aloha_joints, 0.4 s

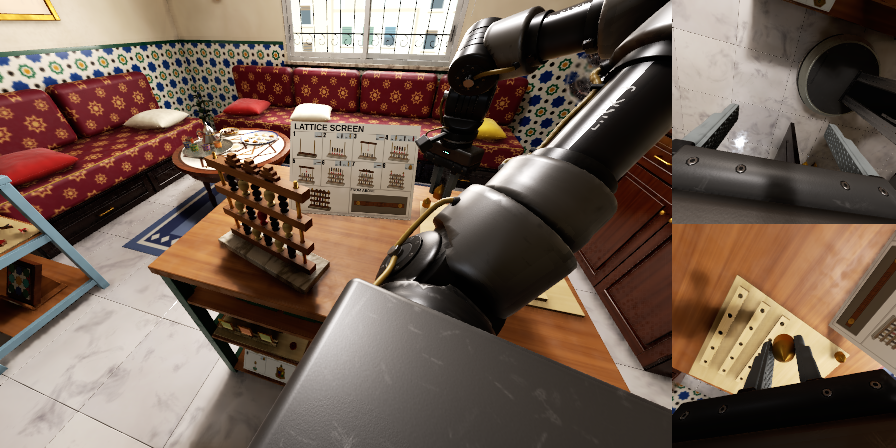R joints 35 145 -57 120 -62 32 -156, 105 -641 978, 0 -1 -100, 88 -47 0, 26. L joints 140 8 -122 129 -42 25 130, 376 87 933, 0 0 -100, -97 -22 0, 110. Torso joints 591. Base. Head -62 40. Camera 90 -75 1296, 36 -68 -64, -88 -47 0
[2.441, 0.139, -2.137, 2.249, -0.728, 0.440, 2.275, 1.00, 0.619, 2.538, -1.001, 2.092, -1.078, 0.565, -2.725, 0.24, 0.591, 0.000, 0.000, 0.000, -1.077, 0.696]

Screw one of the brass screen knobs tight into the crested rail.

[2.441, 0.140, -2.138, 2.250, -0.728, 0.440, 2.274, 1.00, 0.574, 2.453, -0.582, 2.228, -1.221, 0.651, -2.661, 0.00, 0.590, 0.000, 0.000, 0.000, -1.076, 0.697]
